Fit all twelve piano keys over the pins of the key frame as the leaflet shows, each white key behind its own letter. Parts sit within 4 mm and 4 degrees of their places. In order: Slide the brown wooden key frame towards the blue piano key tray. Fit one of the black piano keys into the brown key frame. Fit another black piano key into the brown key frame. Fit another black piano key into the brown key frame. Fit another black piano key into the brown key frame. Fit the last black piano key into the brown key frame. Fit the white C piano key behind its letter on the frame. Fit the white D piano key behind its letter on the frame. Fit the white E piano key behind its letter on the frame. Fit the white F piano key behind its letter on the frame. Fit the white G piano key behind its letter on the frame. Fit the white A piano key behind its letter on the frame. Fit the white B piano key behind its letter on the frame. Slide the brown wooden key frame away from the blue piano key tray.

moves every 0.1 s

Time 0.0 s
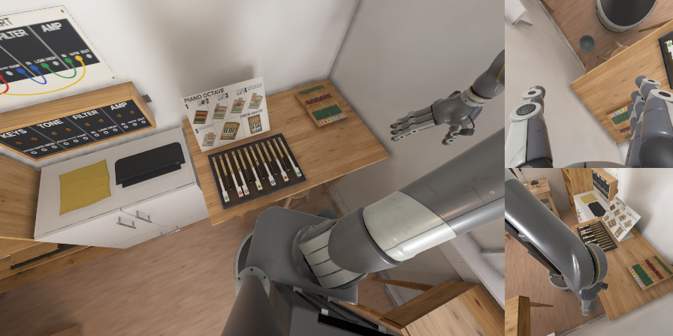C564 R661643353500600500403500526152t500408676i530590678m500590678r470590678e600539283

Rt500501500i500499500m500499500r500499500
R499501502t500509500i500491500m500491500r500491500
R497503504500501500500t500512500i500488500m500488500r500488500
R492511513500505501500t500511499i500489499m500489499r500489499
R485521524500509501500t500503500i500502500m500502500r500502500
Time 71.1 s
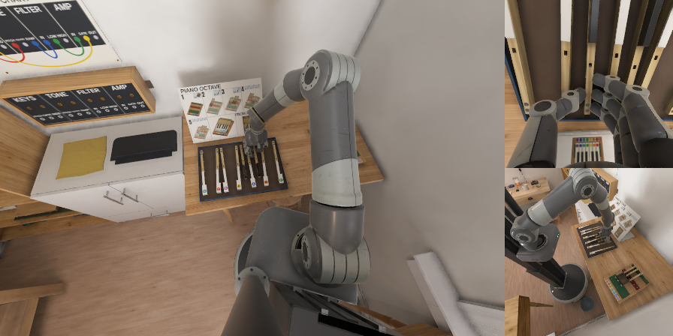C564 R506721386495600500401495485007t500483675i530514678m500514678r470513678e545572340

hold
hold
R500495500
R500487500
R502471501
R506458502
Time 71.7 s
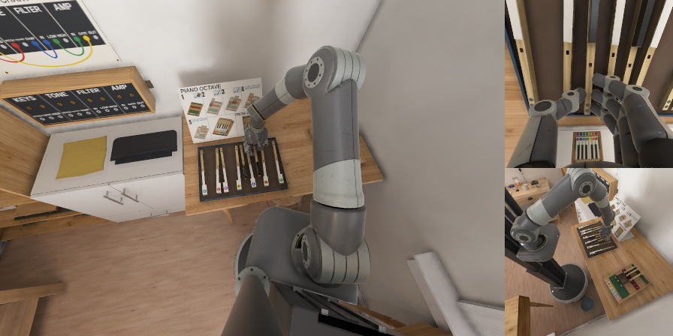C564 R506714386495600500401495485007t500483676i530514678m500513678r470513678e546567338

R518458505
R531467509499499500500
R546481515
R556493517500498500500
R561499518
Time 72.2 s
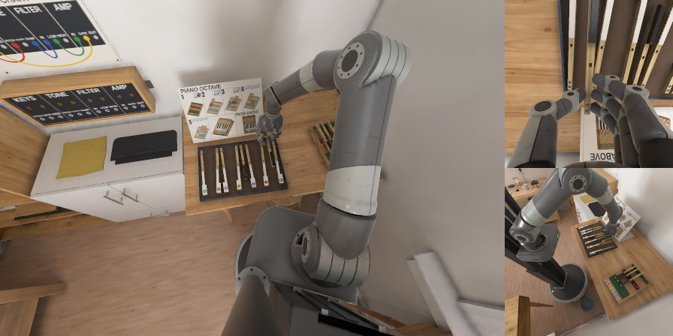C564 R525700392495600500402495483007t500483676i530514678m500513678r470513678e560559331

R562500518500498500500
R563500519500498500500
R563500519501498500500
R562500519501498500500
R562500518501498500500
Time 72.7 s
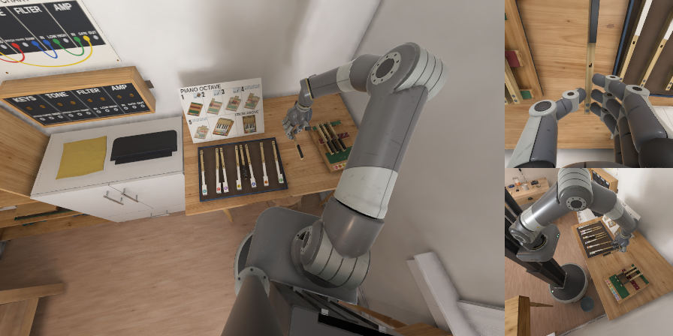C564 R560699402494600500402495479007t500483676i530513678m500513678r470513678e579564330

R562500518501498500500
R562500519
R562499519501498500500
R562500519501498500500
R562500518501498500500
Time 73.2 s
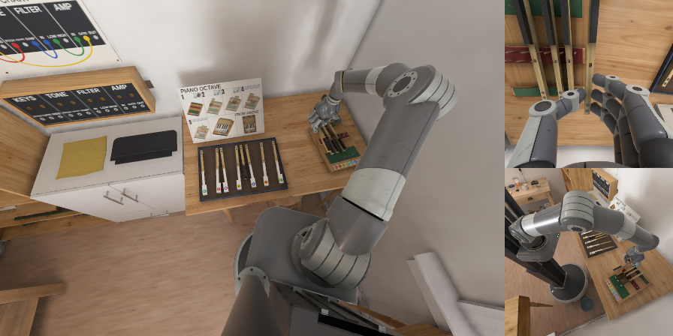C564 R594699412493600501403494476007t500483676i530513678m500513678r470513678e594576329

R561500518501498500500
R555500517
R546501514501499500500
R531504509
R518507505
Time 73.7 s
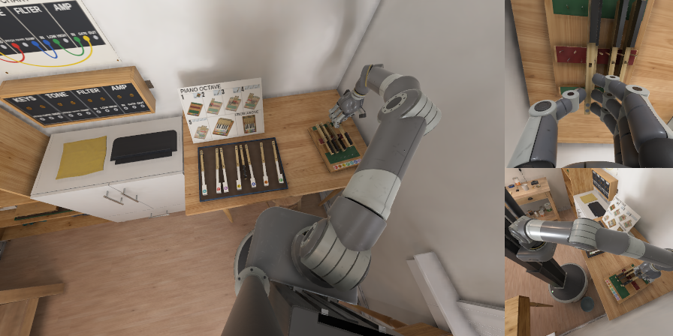C564 R621700419492600502404493473007t500483676i530513678m500513678r470513678e600592331

R508508503
R502506501
R500504500
hold
hold
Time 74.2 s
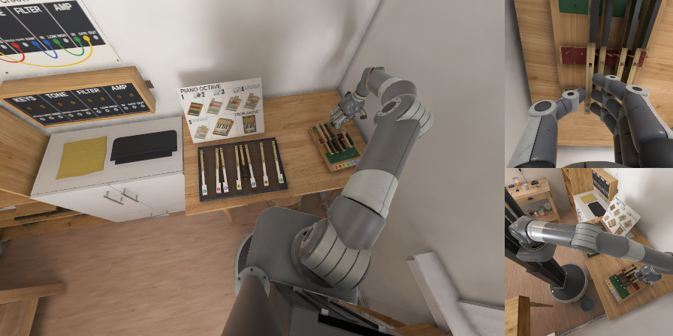C564 R623703420493600502404494473007t500483676i530513678m500513678r470513678e600596332

R500499500500499500500
hold
hold
hold
R499500501
R499501501501499500500
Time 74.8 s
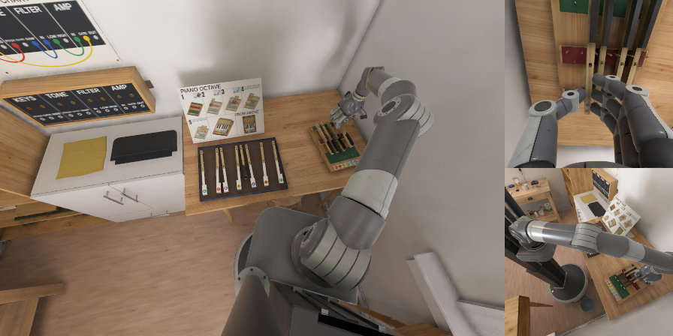C564 R623703420493600502404494472007t500483676i530513678m500513678r470513678e600596332

R499503501
R500505500
R500507500
R500508500
R500508500502500501500
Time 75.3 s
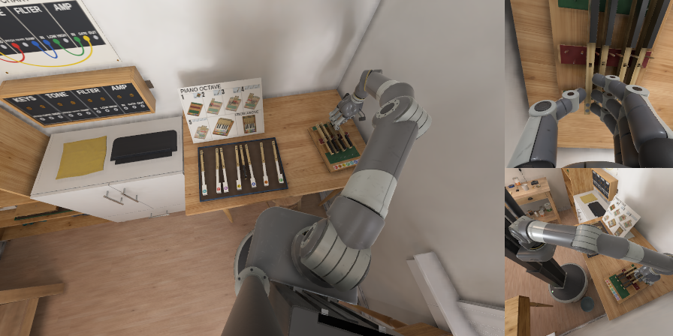C564 R623707420492600503404494471007t500483676i530513678m500513678r470513678e601598332

R500506499503500501500
R501503499503500501500
R500501500
R499501500501500500500
R500500500
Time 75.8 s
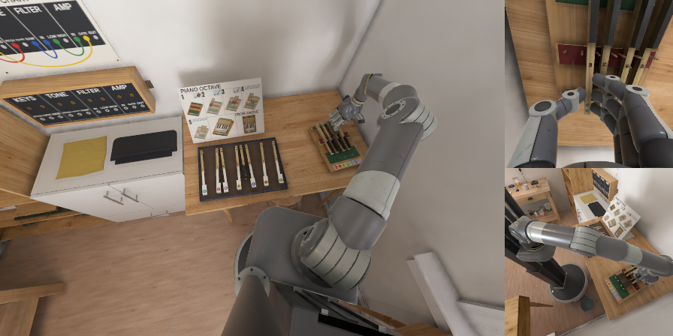C564 R623708420491599507405494471007t500483676i530513678m500513678r470513678e603597330

hold
hold
hold
R500500500500501500500
Rt500509497i500494498m500495498r500495499
Rt500503499i500498499m500498499r500498499
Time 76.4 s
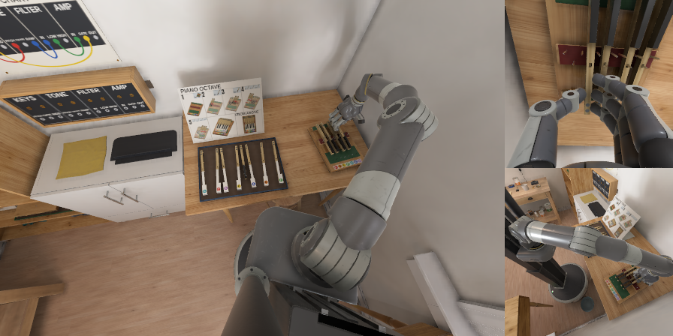C564 R623708420492599507404494472007t500483676i530513678m500513678r470513678e603597330

Rt500499500i500501500m500501500r500501500
Rt500498500i500502500m500502500r500502500
Rt500497500i500503500m500503500r500503500
Ri500503500m500503500r500503500
Ri500504500m500503500r500503500
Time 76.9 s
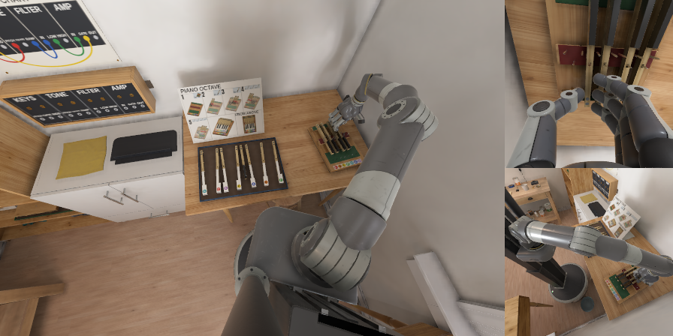C564 R623708420492599507404494472013t500480676i530517679m500516678r470516678e603597330

Ri500502500
hold
hold
R500493500
R498486499t500504500i500496500m500496500r500496500
R489484497t500504499i500497499m500498499r500497499
